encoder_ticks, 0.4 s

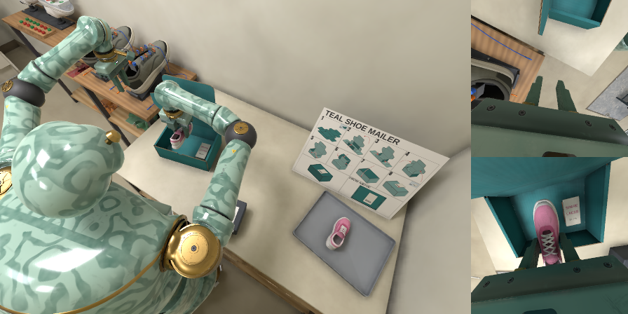R joints 108 6 -90 83 129 -110 113, 516 27 148, 0 0 -100, -1 -100 0, 39. L joints 113 42 -77 79 148 -142 2, 588 285 265, -1 0 -100, -100 2 1, 28. Torso joints 207. Base. Camera 70 -334 840, 50 15 -85, 30 -95 1
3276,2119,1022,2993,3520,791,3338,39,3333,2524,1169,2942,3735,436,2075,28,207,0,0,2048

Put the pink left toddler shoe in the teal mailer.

3269,1994,1026,2831,3506,795,3299,29,3333,2524,1169,2942,3735,436,2074,28,207,0,0,2048
